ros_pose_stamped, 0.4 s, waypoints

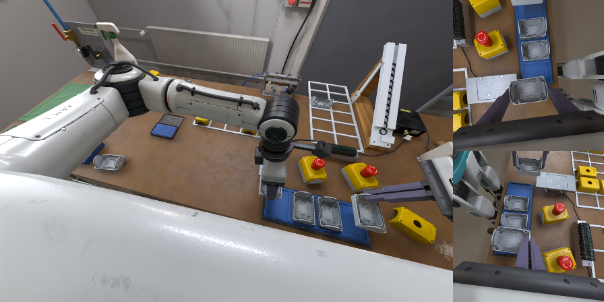R 353 -369 104, 3 46 -89, 100 -7 -1, 3. L 339 -83 104, 0 -19 -98, -100 -2 1, 91. Base. Head 13 57. Camera 138 15 548, 53 12 -84, 22 -98 0
right_pose: {position: {x: 0.3529, y: -0.3694, z: 0.1044}, orientation: {x: -0.712, y: -0.660, z: -0.172, w: 0.165}}
right_gripper: {position: 0.0032}
left_pose: {position: {x: 0.3388, y: -0.0829, z: 0.1037}, orientation: {x: 0.711, y: -0.696, z: 0.068, w: 0.070}}
left_gripper: {position: 0.0906}
base: {forward: 0.0000, left: 0.0000, turn_left: 0.000}
head: {pan: 0.218, tilt: 1.000}

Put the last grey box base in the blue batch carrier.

right_pose: {position: {x: 0.3410, y: -0.3707, z: 0.0751}, orientation: {x: -0.696, y: -0.675, z: -0.174, w: 0.170}}
right_gripper: {position: 0.0003}
left_pose: {position: {x: 0.3042, y: -0.1322, z: 0.0738}, orientation: {x: 0.697, y: -0.710, z: 0.069, w: 0.074}}
left_gripper: {position: 0.0806}
